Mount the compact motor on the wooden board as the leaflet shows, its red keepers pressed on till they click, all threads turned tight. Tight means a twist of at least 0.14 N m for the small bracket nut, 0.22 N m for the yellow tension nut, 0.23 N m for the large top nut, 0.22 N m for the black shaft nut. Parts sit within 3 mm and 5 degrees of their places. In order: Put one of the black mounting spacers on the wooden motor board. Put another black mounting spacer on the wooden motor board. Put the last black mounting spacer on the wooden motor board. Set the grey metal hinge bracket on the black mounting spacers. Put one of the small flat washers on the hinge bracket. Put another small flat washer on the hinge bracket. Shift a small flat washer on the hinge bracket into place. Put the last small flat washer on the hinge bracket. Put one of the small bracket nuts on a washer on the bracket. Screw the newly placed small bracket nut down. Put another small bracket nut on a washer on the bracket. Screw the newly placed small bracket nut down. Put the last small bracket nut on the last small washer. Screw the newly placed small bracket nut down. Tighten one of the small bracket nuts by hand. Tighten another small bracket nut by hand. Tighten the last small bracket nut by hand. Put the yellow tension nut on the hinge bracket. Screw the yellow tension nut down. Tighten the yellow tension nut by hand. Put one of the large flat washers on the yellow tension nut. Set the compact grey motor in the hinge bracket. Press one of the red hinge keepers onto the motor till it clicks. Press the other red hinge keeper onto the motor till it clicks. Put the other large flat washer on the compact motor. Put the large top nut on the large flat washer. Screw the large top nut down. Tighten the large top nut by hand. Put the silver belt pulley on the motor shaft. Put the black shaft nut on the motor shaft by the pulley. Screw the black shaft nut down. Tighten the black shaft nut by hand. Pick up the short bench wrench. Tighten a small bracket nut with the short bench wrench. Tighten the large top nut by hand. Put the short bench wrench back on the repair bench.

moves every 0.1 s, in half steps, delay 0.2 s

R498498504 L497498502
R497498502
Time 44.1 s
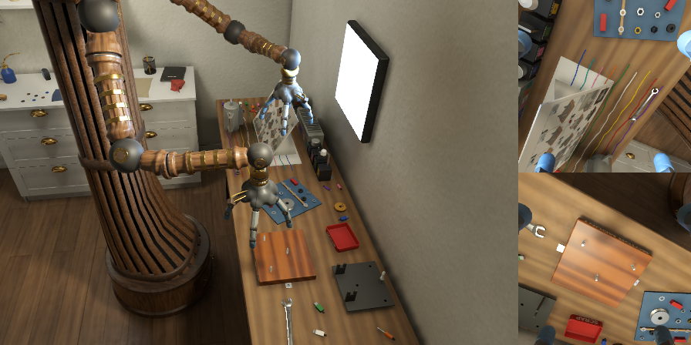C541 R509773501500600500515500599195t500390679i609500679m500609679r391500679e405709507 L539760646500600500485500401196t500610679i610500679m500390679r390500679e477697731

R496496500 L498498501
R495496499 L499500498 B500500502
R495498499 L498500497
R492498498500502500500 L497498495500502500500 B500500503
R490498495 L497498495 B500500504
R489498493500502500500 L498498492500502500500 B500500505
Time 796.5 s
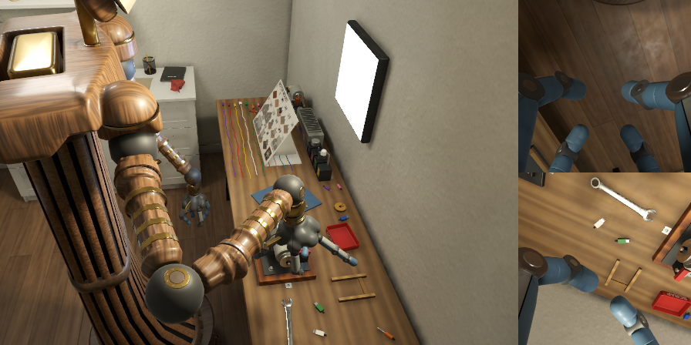C541 R545754440524597494526500597025t500478663i644500660m500522663r354499657e465675362 L431915632499600496412497452054t500536677i537500677m500463677r463500677e371761645

R517416450483502468500e457452486 Lt500493497i489500496m500512496r512500496
R515412451484502470500 Lt500499500i498500500m500501500r502500500
R515410451485502472500 Lt500501501
R517410450485502472500
R518416452486502473500
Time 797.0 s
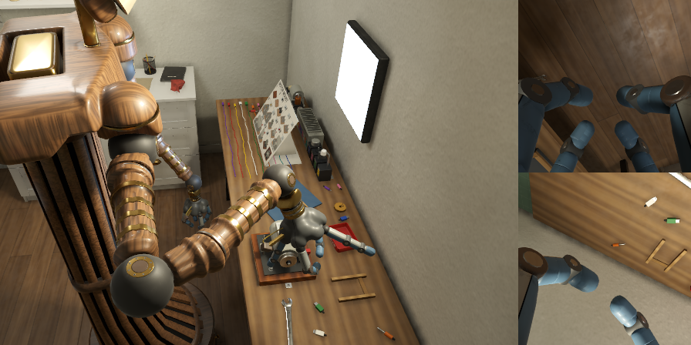C541 R552731425548586480528506596025t500478663i644500660m500522663r354499657e452663358 L432918632500600500411500454044t500532678i532500678m500469678r469500678e372762643

R513440467489502481500e471472494 L500500500
R506466482493500488500e486482499 Lr499500500
R503476489495500491500e489500497
R503476489496500493500e491514496
R503476489496500493500e500566496
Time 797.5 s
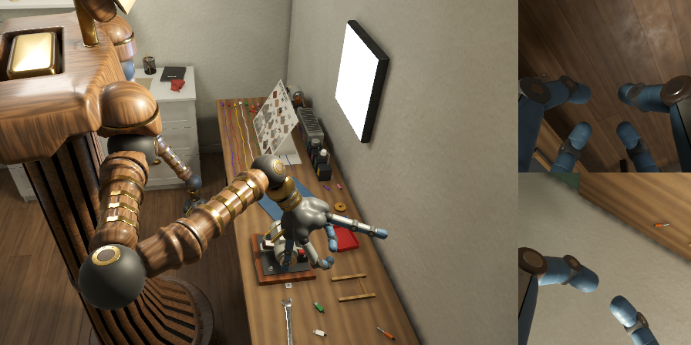C541 R556714416562574472530510595025t500478663i644500660m500522663r354499657e444658357 L432918632500600500411500454050t500534679i534500679m500465679r466500679e373762643

R502478487498502492500e502610496
R501478486498502492500e503596501
R504472484494502490500e505572504
R508450474490502483500e502590508
R512428462488502477500e498602513
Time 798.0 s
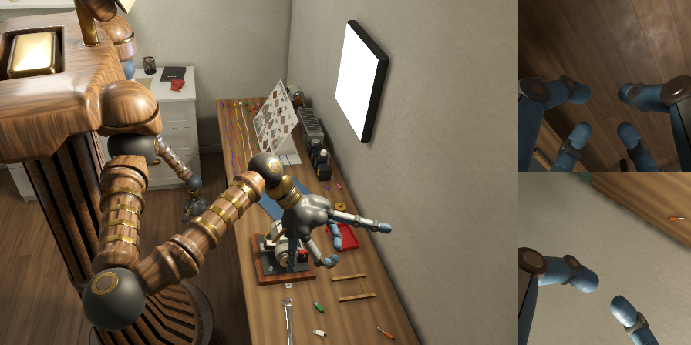C541 R558708412566568470531511594025t500478663i644500660m500522663r354499657e443678356 L432918632500600500411500454050t500534679i534500679m500465679r465500679e373762643

R514416454486502473500e498590515
R516412448485502472500e501574518
R517412447485504472500e501560513
R518412449484504470500e501546513
R519410451484502470500e505550516
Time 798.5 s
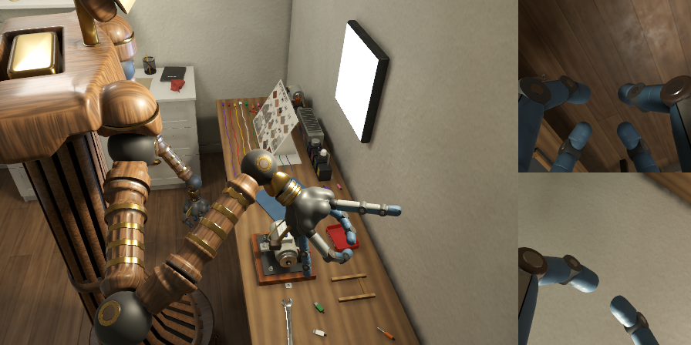C541 R563687400579549462535514592025t500478663i644500660m500522663r354499657e442700360 L432918632500600500411500454050t500534679i534500679m500465679r465500679e373762643

R519410451484502470500e518572526
R519410451484502470500e536586539
R518410449484502470500e545586547
R518410449484502470500e552580551
R518412452484504470500e554574551
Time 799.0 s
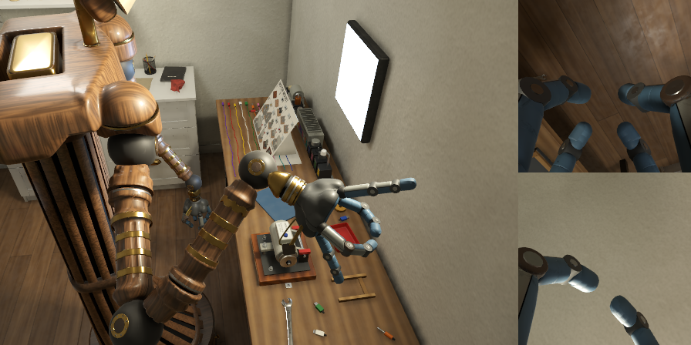C541 R569662385587522457540517590025t500478663i644500660m500522663r354499657e449717368 L432918632500600500411500454050t500534679i534500679m500465679r465500679e373762643

R517418455484504470500e554560551
R515428458486502473500e550548547
R509444469490502480500e532530530
R505460481492502486500
R500476493495502491500
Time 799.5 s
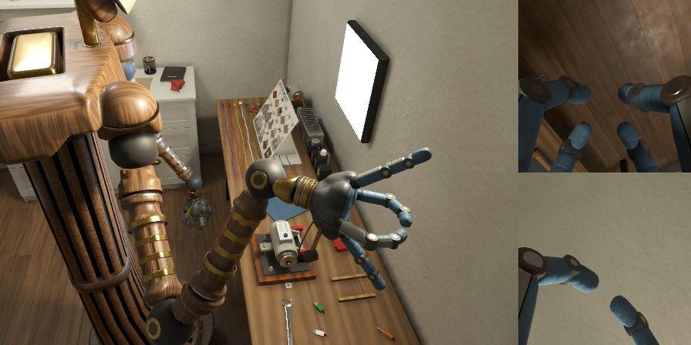C541 R574640372589496454546518587025t500478663i644500660m500522663r354499657e461729378 L432918632500600500411500454050t500534679i534500679m500465679r465500679e373762643

hold
hold
hold
R497498502
hold
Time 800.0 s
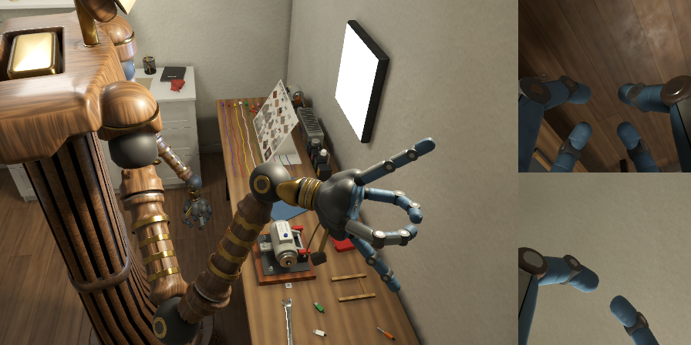C541 R575636370588491453548518586025t500478663i644500660m500522663r354499657e462729379 L432918632500600500411500454050t500534679i534500679m500465679r465500679e373762643

R495496503 L499500503
hold
R495496503
L498500501
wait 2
Re519516519 L498500501
Re536530537
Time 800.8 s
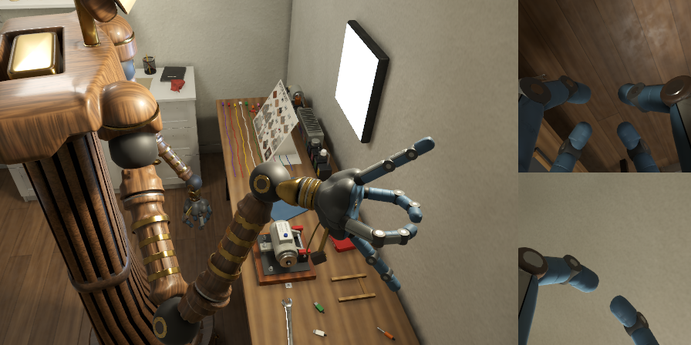C541 R575636371588491453548518586025t500478663i644500660m500522663r354499657e462729379 L432918632500600500411500454050t500534679i534500679m500465679r465500679e373762643

Re544534546
Re544532546
Re542530547
Re542526547
Re549526554
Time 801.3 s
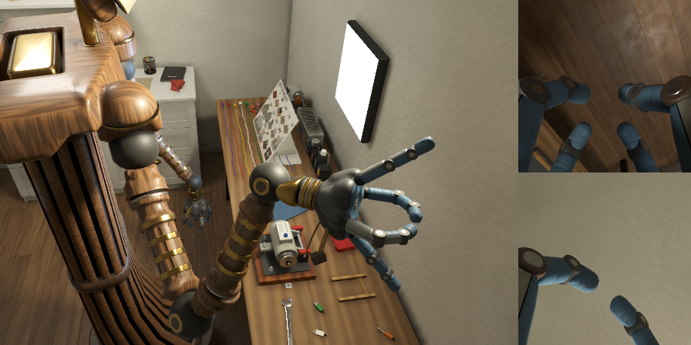C541 R575636371588491454547518586025t500478663i644500660m500522663r354499657e470736387 L432918632500600500411500454050t500534679i534500679m500465679r465500679e373762643

Re544524553
Re541518548
Re539516549
Re539514549
Re539512549
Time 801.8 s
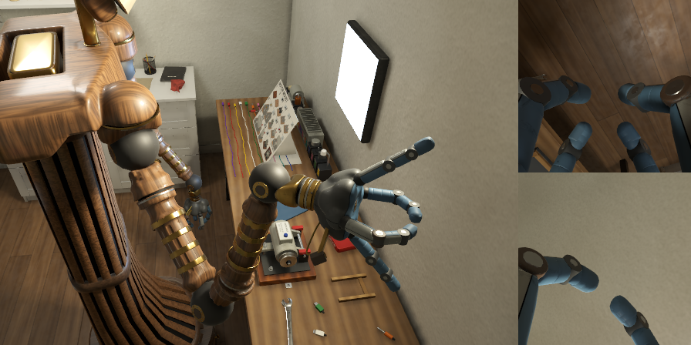C541 R575636371588491454547518586025t500478663i644500660m500522663r354499657e483742402 L432918633500600500411500454050t500534679i534500679m500465679r465500679e373762643

Re539510549
R497498502e536508548
Re535506549
Re536504551
Re536502551
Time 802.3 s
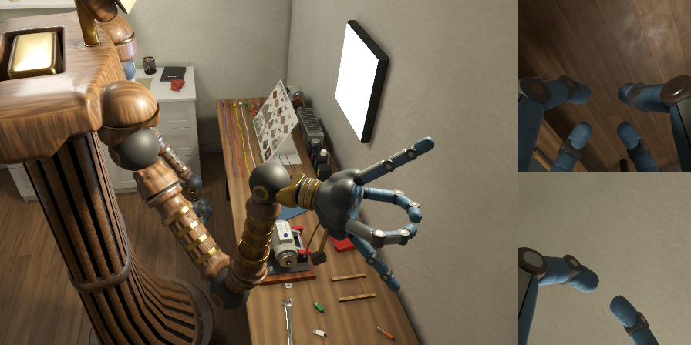C541 R575636371588491454547518586025t500478663i644500660m500522663r354499657e491744412 L432918633500600500411500454050t500534679i534500679m500465679r465500679e373762643

Re535500549
Re537496550
Re536494551
Re534492552
Re534490552
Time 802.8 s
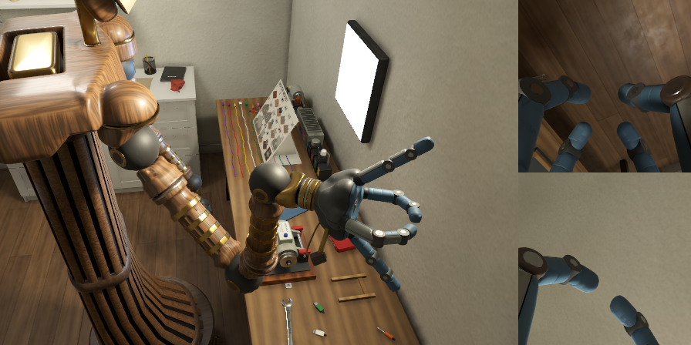C541 R575636371588491454547518586025t500478663i644500660m500522663r354499657e502743428 L432918633500600500411500454050t500534679i534500679m500465679r465500679e373762643

Re534490552
Re533486555
Re533484555
Re533480555
Re533478557
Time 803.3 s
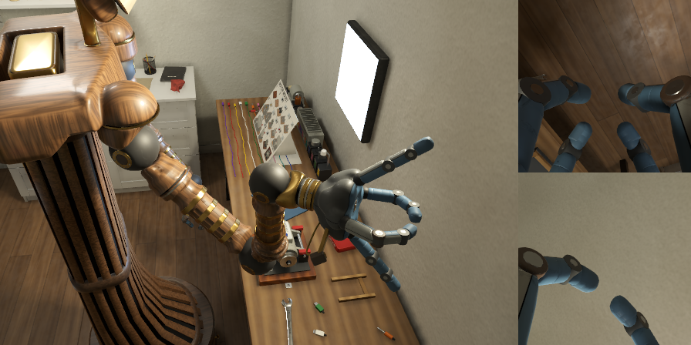C541 R575636371588490454547518586025t500478663i644500660m500522663r354499657e511739441 L432918633500600500411500454050t500534679i534500679m500465679r465500679e373762643

Re533474557
Re530474557
Re531470559
Re531464559
Re529462560
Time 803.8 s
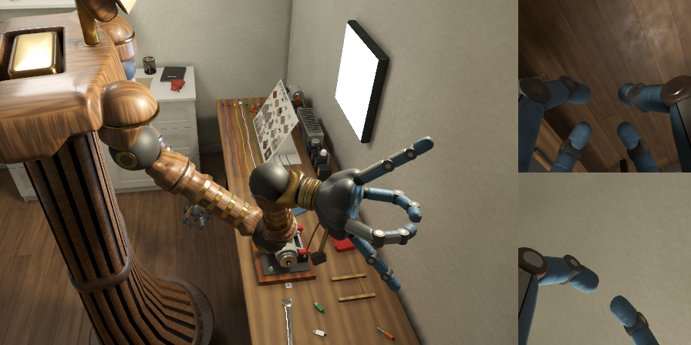C541 R575636371588490454547518586025t500478663i644500660m500522663r354499657e518734453 L432918633500600500411500454050t500534679i534500679m500465679r465500679e373762643

Re526460559
Re526456559
Re525452557
Re524450558
Re522446559
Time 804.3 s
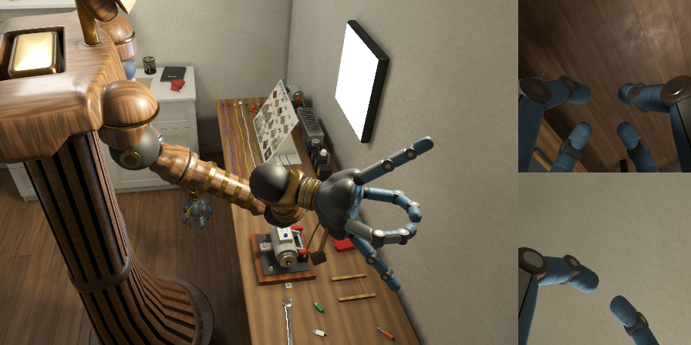C541 R575636371588490454547518586025t500478663i644500660m500522663r354499657e527720471 L432918633500600500411500454050t500534679i534500679m500465679r465500679e373762643

Re519442559
Re517438555
Re514436554
Re512434551
R497498499e510434550
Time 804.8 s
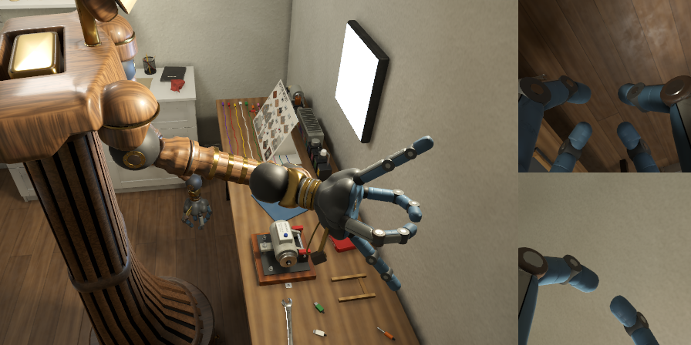C541 R575636371588490454547518586025t500478663i644500660m500522663r354499657e532704485 L432918633500600500411500454050t500534679i534500679m500465679r465500679e373762643

R497500499e505456535
hold
hold
hold
R496482498499500498500e500512488
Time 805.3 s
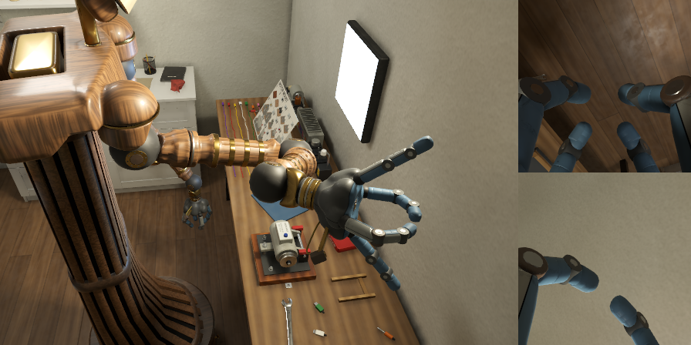C541 R575636371588490453548518586025t500478663i644500660m500522663r354499657e533694491 L432918633500600499411500454050t500534679i534500679m500465679r465500679e373762643

R495460496498502497500e500524469
R496436493500504496500e501532448
R496418493499504494500e503526435
R495406491496504493500e510490454
R495396491495506491500e513452476
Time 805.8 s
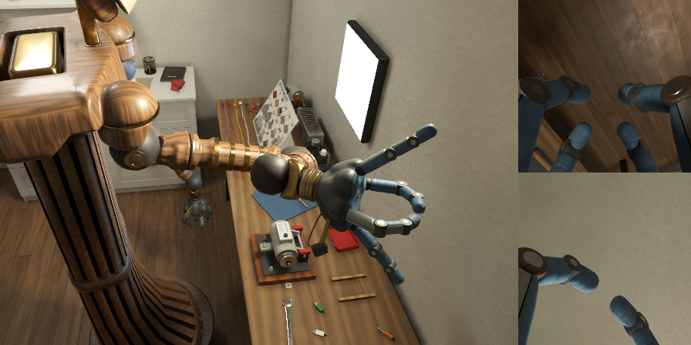C541 R575625370587488451550517585025t500478663i644500660m500522663r354499657e534699480 L432918633500600500411500454050t500534679i534500679m500465679r465500679e373762643

R496388493497506490500e515434486
R494390494497506490500e513432490
R493390492495506491500e510434489
R492390491495506491500e507434489
R492392491497506490500e505434492
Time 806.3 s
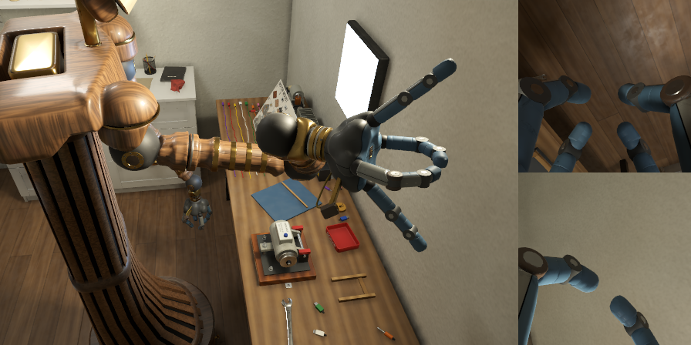C541 R574597368583481448555516582025t500478663i644500660m500522663r354499657e538681474 L432918633500600500411500454050t500534679i534500679m500465679r465500679e373762643

R495394491497506490500e501438490
R493392492497508490500e500442488
R493392492497508490500e497438488
R494392494495506491500e495438489
R494390494495506491500e493436485
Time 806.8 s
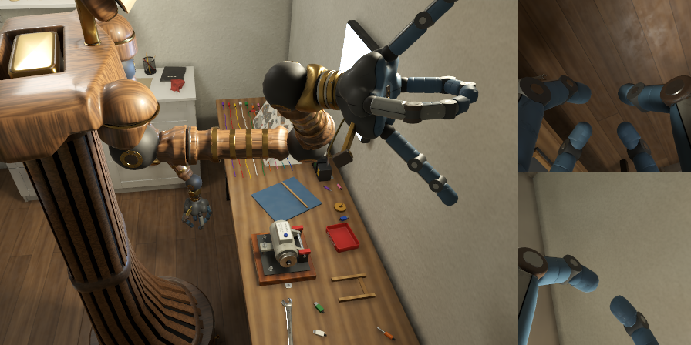C541 R573567365578473443562515577025t500478663i644500660m500522663r354499657e538661470 L432918633500600500411500454050t500534679i534500679m500465679r465500679e373762643

R492392491497506490500e491438485
R495392491497506490500e488438484
R495392491497506490500e486440485
R493392492495506491500e484440482
R494402494495506491500e483442480
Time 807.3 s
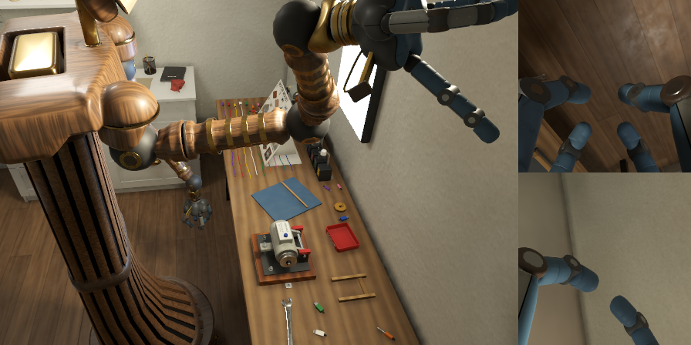C541 R573537363572466440567512573025t500478663i644500660m500522663r354499657e535642465 L432918633500600500411500454050t500534679i534500679m500465679r465500679e373762643

R494414494498506492500e483452484
R495436496498504492500e488466491
R496458498497502495500
R496480498
hold
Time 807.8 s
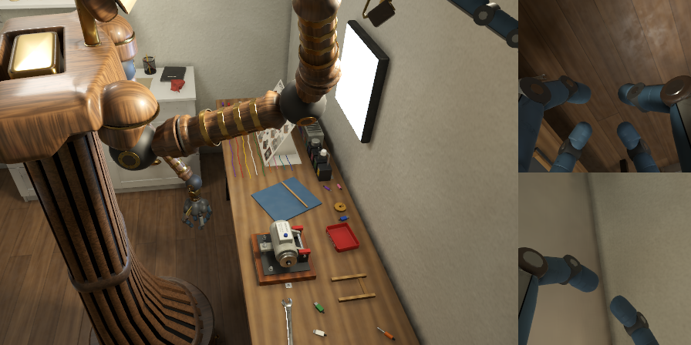C541 R572514362567460438571510570025t500478663i644500660m500522663r354499657e531629461 L432918633500600500411500454050t500534679i534500679m500465679r465500679e373762643

hold
hold
hold
hold
hold
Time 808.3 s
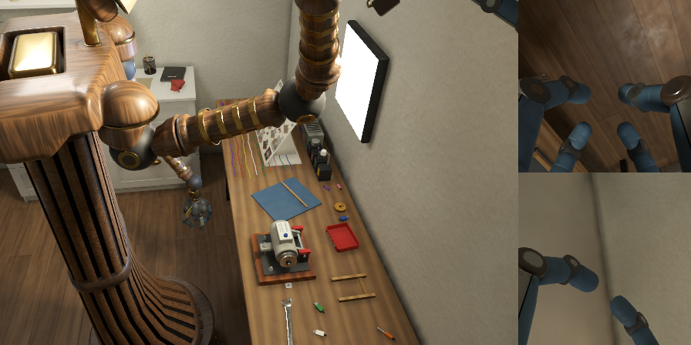C541 R572513361567459438571510570025t500478663i644500660m500522663r354499657e530629460 L432918633500600500411500454050t500534679i534500679m500465679r465500679e373762643

R495500499
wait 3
B503503502
B511510507
B522521514
B532530520
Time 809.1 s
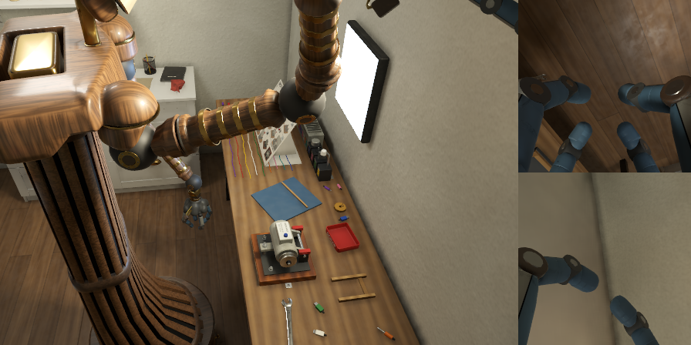C541 R572513361567459438571510570025t500478663i644500660m500522663r354499657e531629461 L432918633500600500411500454050t500534679i534500679m500465679r465500679e373762644

B538536524
B539538525
B536536523
B529528519
B519518513
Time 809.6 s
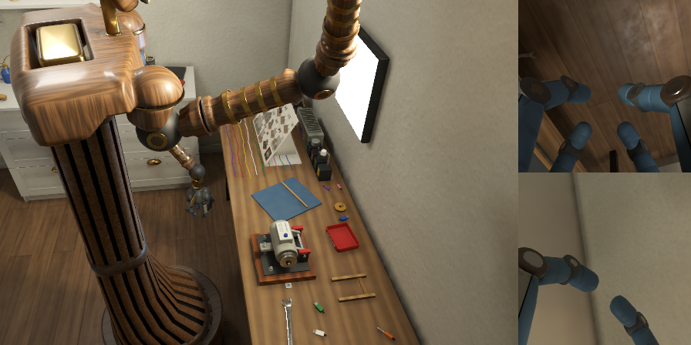C541 R598513405572459444565511576025t500478663i644500660m500522663r354499657e547629501 L433919661500600499415500447050t500534679i534500679m500465679r465500679e373762668

hold
hold
hold
hold
hold
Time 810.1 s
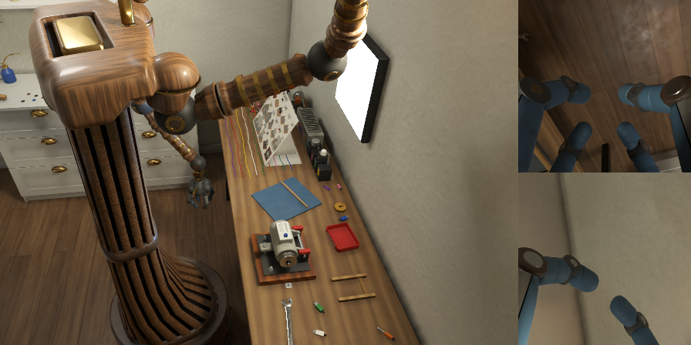C541 R602512417573459446563510577025t500478663i644500660m500522663r354499657e550628510 L432918670500600499417500444050t500534679i534500679m500465679r465500679e372762674

hold
hold
hold
hold
hold
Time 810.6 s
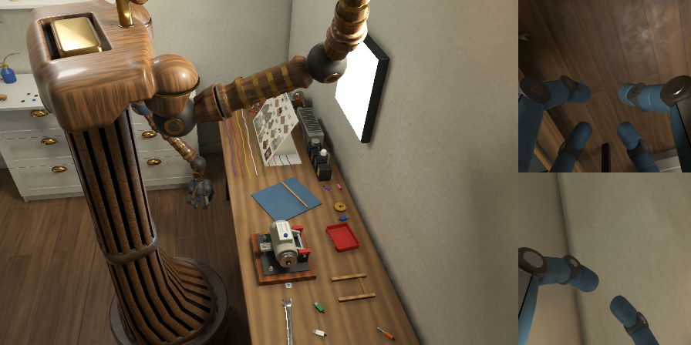C541 R604513418574459446562511577025t500478663i644500660m500522663r354499657e551629510 L432919670500600499417500444050t500534679i534500679m500465679r465500679e373762674

R497500495
R501502502 L500504500
R500508504e502514503 L500510500e504510500
R498516504e499520503 L498516501e501518502
R494522501e499526503 L498522501e499524503
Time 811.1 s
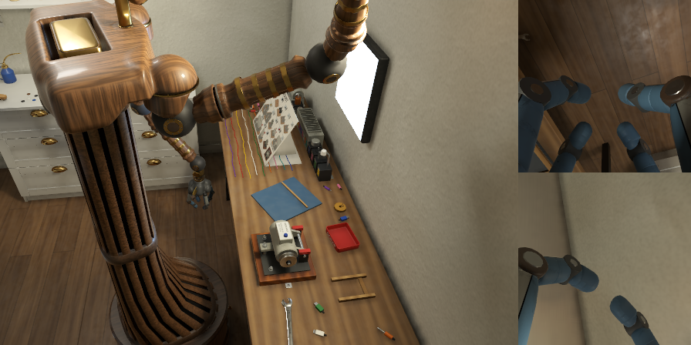C541 R603513416574459446562510577025t500478663i644500660m500522663r354499657e551630510 L432919670500600500417500444050t500534679i534500679m500465679r465500679e373763673

R492526498e501530502 L498528501e501530502
R493532497e500538500 L499534498e503536501
R496540498e501544502 L499540498e503542498
R497546499e502550503 L499546498e507546496
R496550500e505554504 L498552501e510548494
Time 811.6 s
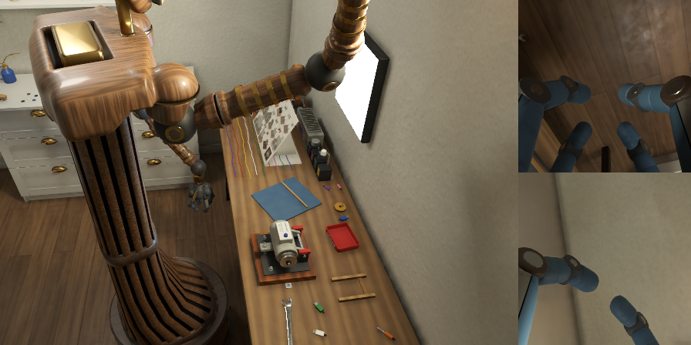C541 R603521417574459446562510577025t500478663i644500660m500522663r354499657e551639510 L432927670500600500417500444050t500534679i534500679m500465679r465500679e373772673

R496546500e504550502 L498548501e509546495
R497540499e501544502 L500540500e504542500
R496536500e501542502 L499536498e501540502
R496538500e501542502 L499538498e503540501
R496538500e501542502 L499540498e503542498
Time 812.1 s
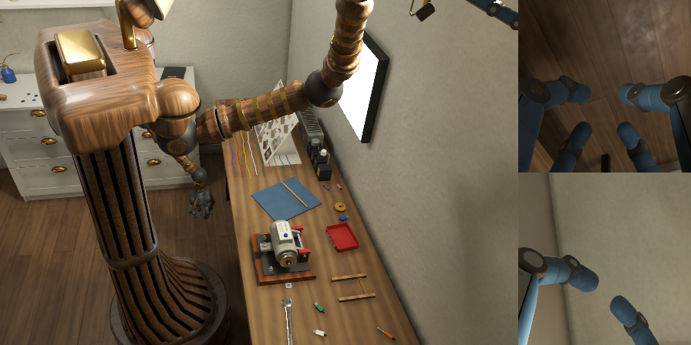C541 R603534417574459446562510577025t500478663i644500660m500522663r354499657e551651511 L432940670500600500417500444050t500534679i534500679m500465679r465500679e374784673

R497538499e501540502 L500538500e502540499
R497538499e501542502 L500538500e503540501
R495538499e501542502 L500538500e503540501
R495536499e499540503 L499538498e501540502
R495538499e501542502 L497540499e503542501
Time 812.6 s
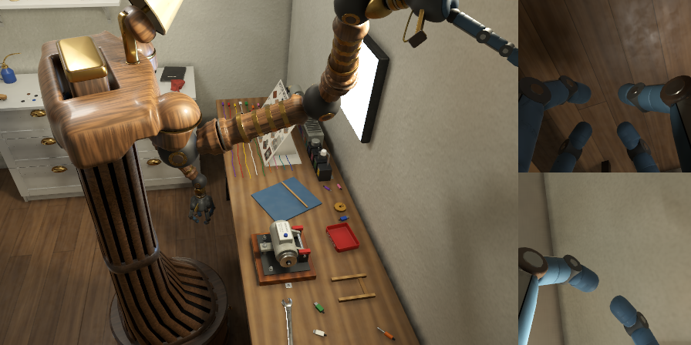C541 R603544417574459446562510577025t500478663i644500660m500522663r354499657e551660511 L432950670500600500417500444050t500534679i534500679m500465679r465500679e374793673

R496538500e501544502 L498540501e502542499
R497540499e501546502 L500542500e503542498
R497540499e501544502 L500540500e504542500
R497540499e501542502 L499538498e503540501
R496536500e499542503 L500538500e501540502
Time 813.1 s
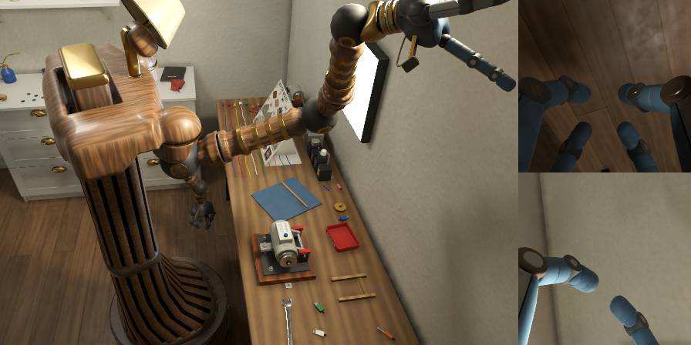C541 R603557417574459446562510577025t500478663i644500660m500522663r354499657e551674511 L432962670500600500417500444050t500534679i534500679m500465679r465500679e374806672

R495540499e501544502 L500542500e502544499
R495540499e501544502 L498540501e502542499
R497538499e501542502 L497538499e502540499
R497536499e501540502 L499536498e503538501
R496536500e501540502 L500538500e503540501
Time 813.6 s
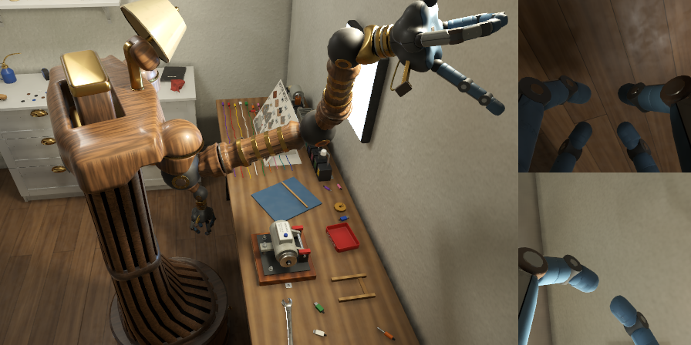C541 R603568417574459446562510577025t500478663i644500660m500522663r354499657e551685511 L432973670500600500417500444050t500534679i534500679m500465679r465500679e374817673

R496538500e501542502 L500540500e503542501
R496540500e501546502 L500542500e503544498
R497538499e501542502 L500538500e502542499
R496538498e501542502 L498538501e503540501
R495540499e501542502 L497540499e503540501
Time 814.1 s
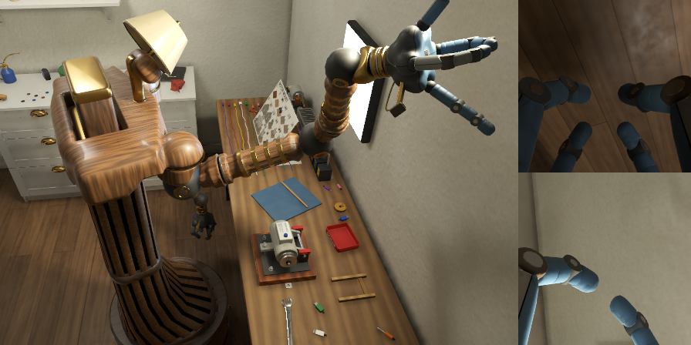C541 R603579417574459446562510577025t500478663i644500660m500522663r354499657e551696510 L432984670500600500417500444050t500534679i534500679m500465679r465500679e374829672

R496540500e501542502 L499540498e503542501
R497536499e499540503 L500538500e501540502
R497536499e501542502 L500538500e500540500
R496538500e501544502 L500538500e502542499
R496540500e501544502 L500540500e503542498
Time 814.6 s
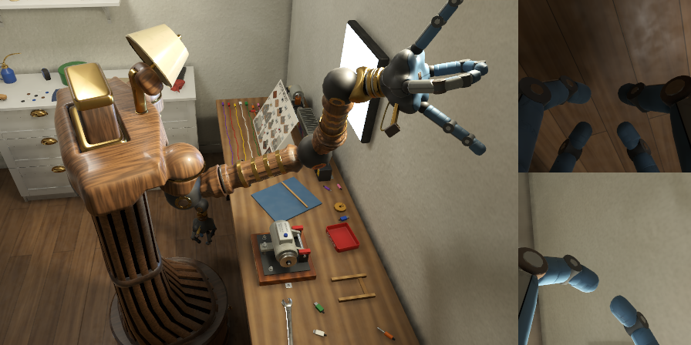C541 R603589417574459446562510577025t500478663i644500660m500522663r354499657e551705511 L432994670500600500417500444050t500534679i534500679m500465679r465500679e374837673

R496540500e501542502 L500540500e504540500
R497536499e501540502 L499538498e501540502
R497536499e498540501 L499536498e498540501
R495534499e498538501 L500534500e498540504
R495528499e497534499 L498530501e494536506
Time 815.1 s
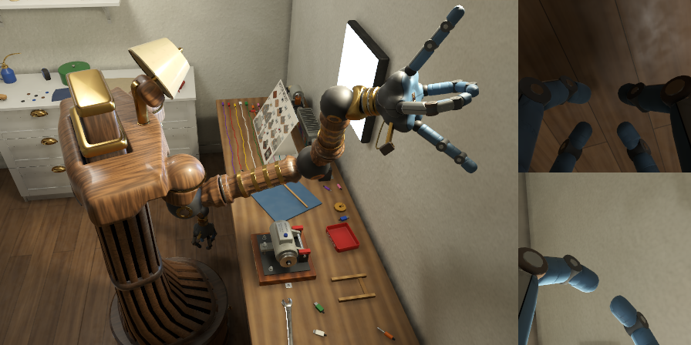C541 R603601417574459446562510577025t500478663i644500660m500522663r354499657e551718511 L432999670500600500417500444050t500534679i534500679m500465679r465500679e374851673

R496522500e498526501 L498524501e498528504
R495514499e499520503 L498516501e501518502
R495508499 L500510500e504510500
Le503506498
R497500499
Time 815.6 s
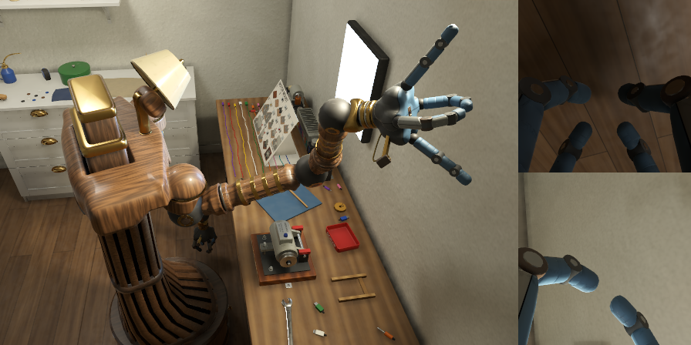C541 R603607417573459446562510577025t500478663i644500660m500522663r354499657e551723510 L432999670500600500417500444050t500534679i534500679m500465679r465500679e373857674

hold
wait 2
R496502500
R496506500 L498498501
R497510499e501516502 Le492506507
R497516499e500520500 Le488512512
